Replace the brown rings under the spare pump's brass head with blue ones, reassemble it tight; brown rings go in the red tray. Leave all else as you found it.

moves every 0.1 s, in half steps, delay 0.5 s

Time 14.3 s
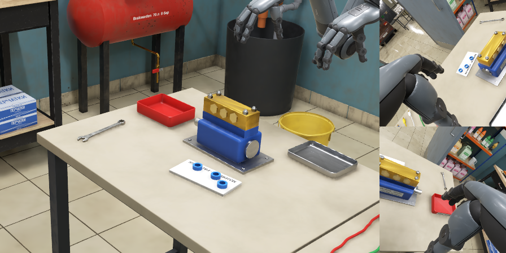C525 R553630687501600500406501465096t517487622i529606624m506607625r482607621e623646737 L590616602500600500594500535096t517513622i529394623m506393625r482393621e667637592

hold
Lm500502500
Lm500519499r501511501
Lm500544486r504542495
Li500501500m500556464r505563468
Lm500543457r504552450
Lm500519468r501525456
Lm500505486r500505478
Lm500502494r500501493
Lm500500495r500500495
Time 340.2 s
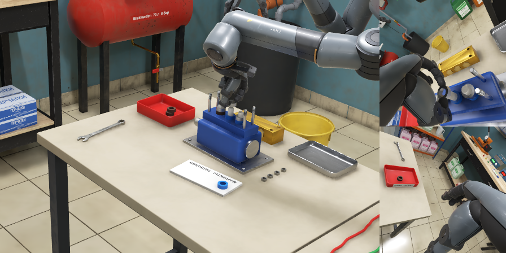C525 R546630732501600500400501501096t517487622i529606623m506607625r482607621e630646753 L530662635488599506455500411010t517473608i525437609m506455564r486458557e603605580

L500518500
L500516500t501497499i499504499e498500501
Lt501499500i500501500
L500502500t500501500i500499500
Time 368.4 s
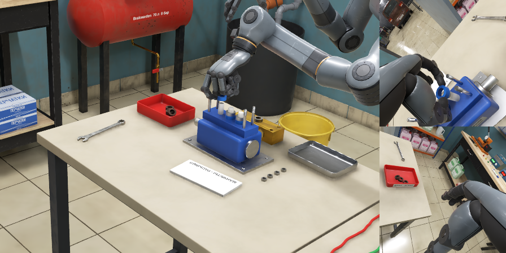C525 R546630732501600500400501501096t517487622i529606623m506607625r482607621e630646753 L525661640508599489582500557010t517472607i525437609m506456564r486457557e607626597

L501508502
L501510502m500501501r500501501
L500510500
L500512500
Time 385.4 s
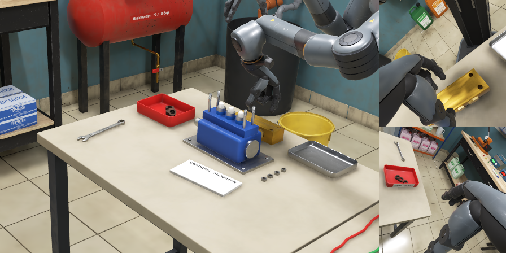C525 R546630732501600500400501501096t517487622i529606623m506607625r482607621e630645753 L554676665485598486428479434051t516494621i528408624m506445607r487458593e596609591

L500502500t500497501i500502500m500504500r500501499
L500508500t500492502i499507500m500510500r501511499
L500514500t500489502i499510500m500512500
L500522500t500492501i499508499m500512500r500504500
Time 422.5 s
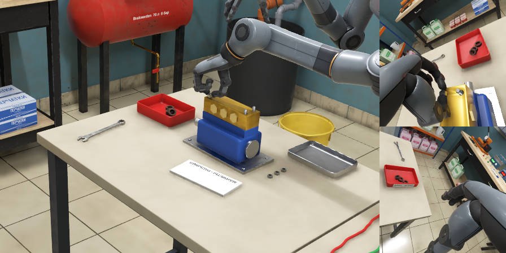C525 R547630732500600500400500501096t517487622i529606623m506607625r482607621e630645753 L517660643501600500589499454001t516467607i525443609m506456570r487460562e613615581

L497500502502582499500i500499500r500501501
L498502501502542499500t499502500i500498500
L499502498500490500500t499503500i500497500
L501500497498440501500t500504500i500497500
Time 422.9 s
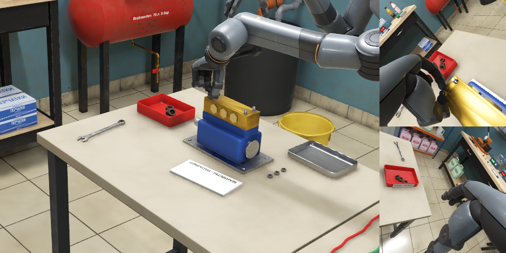C525 R547630732500600500400500501096t517487622i529606623m506607625r482607621e630645753 L517660643500600500536500407001t516467607i525443609m506456568r487459560e604605580

L502498496500410500500t500504500i500496500
L502500496500402500500t501501500i501496500m500500502r500500502
L502500499500404500500m500500504r500500503e559524469
L501500502501402502500t501499500m500500505r500500504e555548490
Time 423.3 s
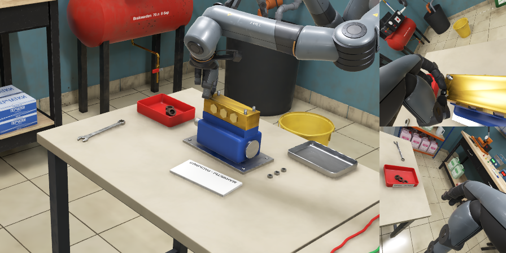C525 R546630732501600500400501501096t517487622i529606623m506607625r482607621e630645753 L516661644501600500492500400003t516469607i525442609m506456569r487460561e593604590

L502500499501400502500t501496500i499505500m500500504r500500504
L502498499499398503500t501495501m500500503
L501498497498398501500i500505500
L502498499498398501500t500497500i499505500
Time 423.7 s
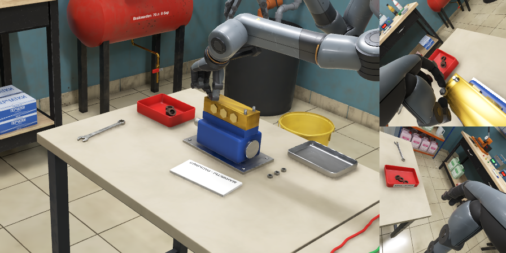C525 R547630732501600500400501501096t517487622i529606623m506607625r482607621e630645753 L516661642501600499546499411009t516472607i525438609m506456569r487460561e604605580

L502498499498416501500t500503500i499505500
L501500502498454501500t501500498i500503498
L500502500497504499500t502492495i499508494m500500497r500500498
L500504500499558498500t503484492i499513490r500500497
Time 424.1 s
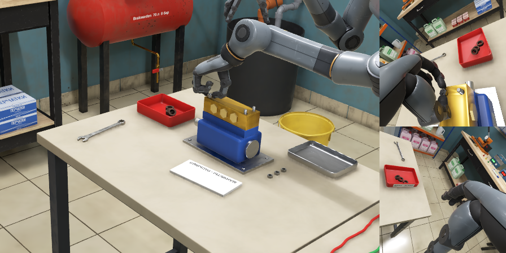C525 R546630732501600500400501501096t517487622i529606623m506607625r482607621e630646753 L517661642501600501597500474003t517468608i525441609m506456575r487460566e613615581

L500502500500592500500t502488495i499510493m500500497
L498502501500602500500m500500497r500500497
L498502501500602500500t502487494i499512492m500500497r500500497
L498502501500600500500t503485493i499514490m500500497
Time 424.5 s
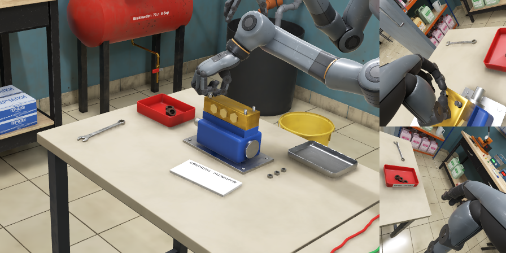C525 R546630732501600500400501501096t517487622i529606623m506607625r482607621e630646753 L517660642500600501598500521003t517469607i525444609m506456575r487460567e612625590

L498502501500600500500t503483492i499516489m500500497r500500497
L498502501502602499500m500500497
L498502501503602501500t502490496i499510494m500500499r500500499
L498502501503604501500t500499500i500501500m500500502r500500501
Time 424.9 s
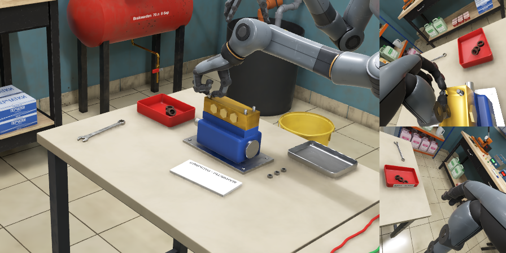C525 R547630732500600500400500501096t517487622i529606623m506607625r482607621e630646753 L517660642501600500590499457002t517468607i525443609m506456571r487460563e613616581

L497502502503584501500t500501500i500499500r500500502
L497502502500544500500t500502500i500498500
L500500500500516500500t500503500i500497500
Lt500504500i500497500
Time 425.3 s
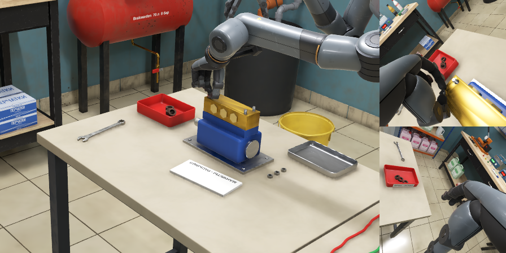C525 R547630732500600500400500501096t517487622i529606623m506607625r482607621e630646753 L517660643501600500538499407002t516468607i525443609m506456567r487460560e604606580

Li500497500
Lt500501500i500496500m500500502r500500502
Lm500500503r500500503
L498502501499480498500m500500504r500500504
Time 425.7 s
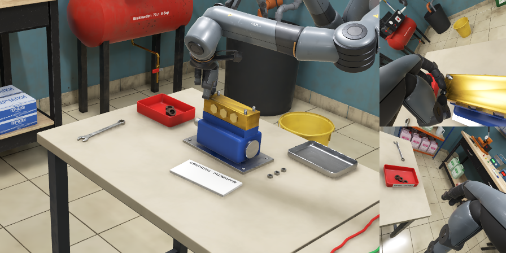C525 R546630732501600500400501501096t517487622i529606623m506607625r482607621e630646753 L516661643500600500490500400004t517469607i525441609m506456569r487460561e593604590

L499502498499440498500t501500501m500500503r500500503
L502500496498412501500m500500502r500500502
L504498495498404501500
L503498498501402502500m500500501r500500501
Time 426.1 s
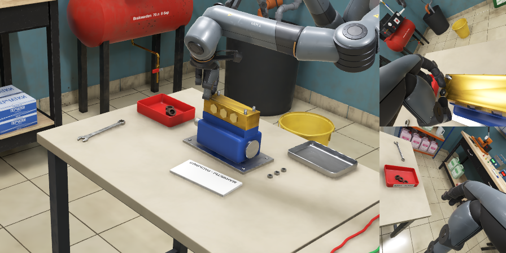C525 R546630732501600500400501501096t517487622i529606623m506607625r482607621e630646753 L517660643500600500490500401009t516472607i525437609m506456570r487460562e593604590

L502500499501404502500
L500500500501404502500t500496500i500504500e541540499
L500500500501402502500t500495500i500505500
L503498498498400501500i500505500
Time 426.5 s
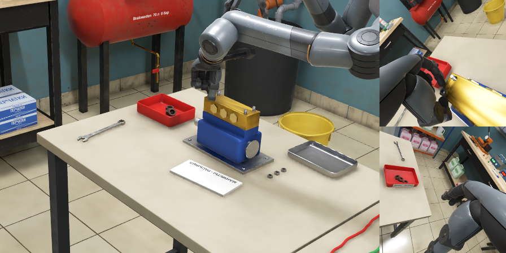C525 R546630732501600500400501501096t517487622i529606623m506607625r482607621e630646753 L516661643501600499536499407009t517472608i526436609m506456574r487460566e600605583

L503498498498398501500t500502500i500506500
L503500501498410501500i499506500
L501500502498446501500t501498498i500504497m500500499r500500499
L500502500498494501500t501489495i499509493m500500497r500500497
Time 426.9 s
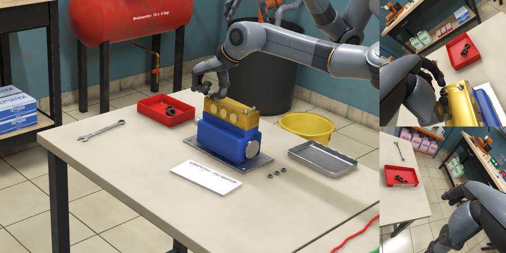C525 R546630732501600500400501501096t517487622i529606623m506607625r482607621e630646753 L517661642501600500589499454006t517470608i525438609m506456575r487460567e611610578

L500502500499548498500t502483492i499513490
L500502500499586498500t502488494i499510493m500500497r500500497
L499502498500600500500t502487494i499512492m500500497r500500497
L498502501500600500500t502486493i499514491m500500497r500500497
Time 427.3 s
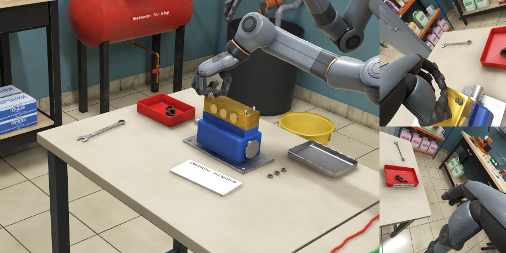C525 R546630732501600500400501501096t517487622i529606623m506607625r482607621e630646753 L517660642500600501598500519004t517470608i525443610m506456575r487460567e612622587

L498502501500598500500t502485493i499515490m500500497r500500497
L497502499502598499500m500500497r500500497
L497502499502596499500m500500497
L498502501501596502500t502488495i499512493
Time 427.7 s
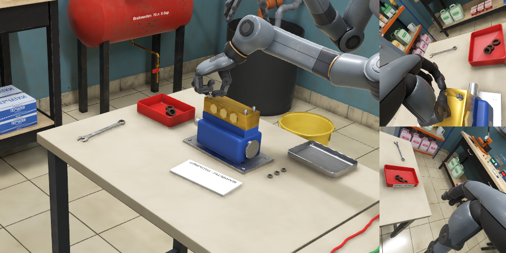C525 R547630732500600500400500501096t517487622i529606623m506607625r482607621e630646753 L517661642501600500598499479001t517467606i525443608m506456571r487460563e613618583

L498502501503600501500t501496499i500504498m500500501r500500501
L498502501502596499500t500501500i500499500m500500502
L498502501502562499500t500502500i500499500
L498502501500518500500t499503500i500498500
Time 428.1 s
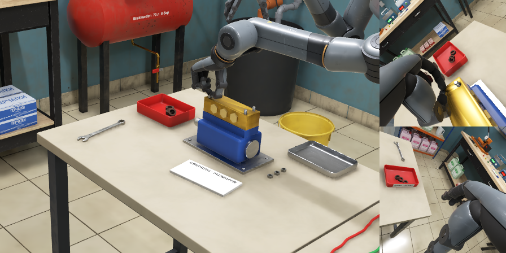C525 R547630732500600500400500501096t517487622i529606623m506607625r482607621e630646753 L517660643501600500559499419001t517467606i525443608m506456567r487460560e607606578

L500502500500464500500t499503500i500497500
L501500497500422500500t500504500i501496500
L503498493500404500500
L502498496500404500500t500501500i500497500m500500503r500500503e561512458
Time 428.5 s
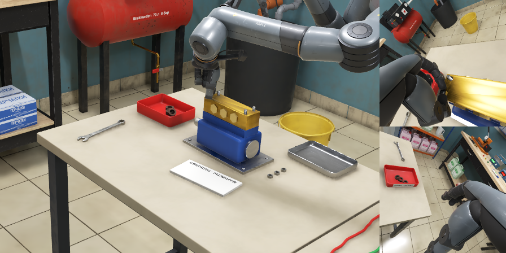C525 R547630732500600500400500501096t517487622i529606623m506607625r482607621e630646753 L517660643500600500495500400001t518467606i525443608m506456568r487460560e595603587

L501498502500404500500t500499501m500500505r500500505e558534479
L500498500501402502500t500500501i500501500m500500506r500500506
L500498500499402503500t500496501i500504501
L502500499498400501500t500496500
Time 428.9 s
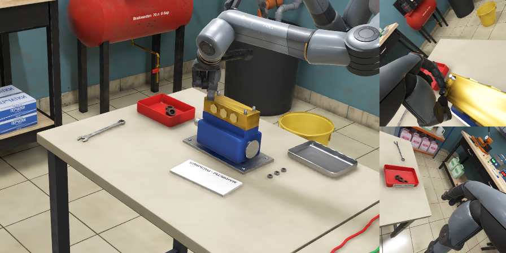C525 R546630732501600500400501501096t517487622i529606623m506607625r482607621e630646753 L516661643501600499529499404007t517471606i525439608m506456568r487460560e599604584

L502498499499398503500t500496500i500505500
L502498499499400503500t500497500i500506500
L502498499498430501500t500501500i500502499
Lt501493496i499507495m500500498r500500498
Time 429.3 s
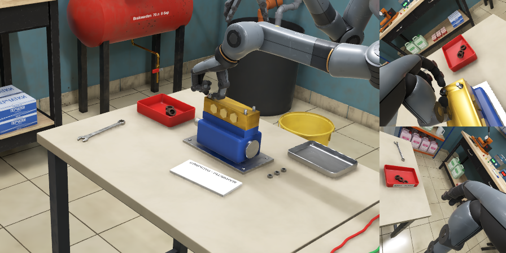C525 R546630732501600500400501501096t517487622i529606623m506607625r482607621e630645753 L517661642501600500585499447008t517471607i525438609m506456574r487460565e610609578

L500502500497526499500t503486492i499513490m500500497r500500497
L498502501500574500500t502487494i499511493
L498502501500598500500t503486494i499513492m500500497r500500497
L498502501500602500500t504486494i499514492m500500497r500500497
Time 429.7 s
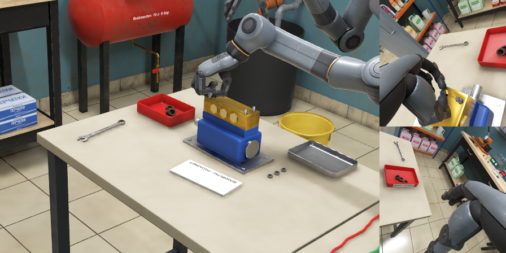C525 R546630732501600500400501501096t517487622i529606623m506607625r482607621e630645753 L517661642500600501599500515002t517468608i525443610m506456575r487460567e613621587

L498502501502600499500t505486494i499515492m500500497
L498502501502598499500t505485493i499515491m500500497r500500497
L498504501500598500500
L498504501500600500500m500500497r500500498
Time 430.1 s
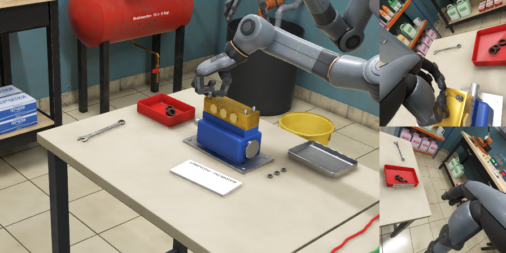C525 R547630732500600500400500501096t517487622i529606623m506607625r482607621e630645753 L517661642500600500599500487001t515467606i525443608m506456572r487460564e613620585

L498502501502602499500t502493497i499507496m500500499r500499500
L498502501502602499500t500501500i500500501m500500502r500500502
L498502501503574501500i500499500m500500502r500500502
L498502501502534499500t500502500i500498500
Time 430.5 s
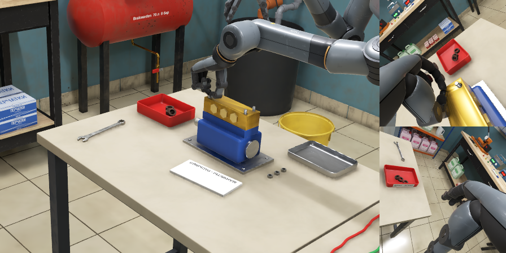C525 R547630732500600500400500501096t517487622i529606623m506607625r482607621e630645753 L517660643501600499564499423000t515467607i525443609m506456568r487460560e609607578

Lt499503500i500497499
Lt500505500i501496500
Li501494500m500500503r500500502
Lt502501501m500500505r500500504
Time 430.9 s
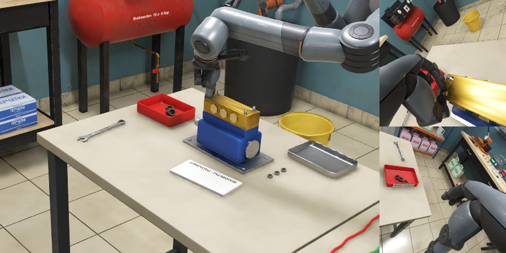C525 R547630732500600500400500501096t517487622i529606623m506607625r482607621e630645753 L517660643500600500498500400001t516467607i525443609m506456568r487459560e596603587

Li500498500m500500505r500500504
L500500500500470500500r500500503
L499500498500428500500m500500502r500500502
L501500495498406501500
